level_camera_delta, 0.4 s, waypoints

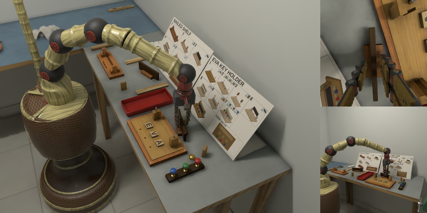R 102 1013 1001, -1 100 1, -99 0 -13, 30. Base. Camera 1073, 0 68 74, 100 0 0

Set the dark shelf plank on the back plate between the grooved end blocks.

R499504501500500500500 B500500500
